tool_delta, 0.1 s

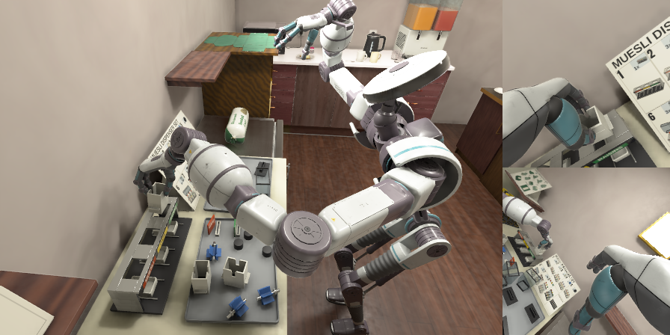R 171 300 1223, -48 88 5, -81 -42 -40, 119, tips 21 -14 152, 30 130 154, 6 130 155. L -323 651 750, -12 99 -6, 99 12 -9, 39, tips 21 -28 153, 34 -86 154, 9 -88 154. Base. Camera 867, 0 59 81, 100 -1 0

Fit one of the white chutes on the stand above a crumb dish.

R500500500i500500500m500500500 L500501502500500498485t504461487i498520495m499520493 B500500500
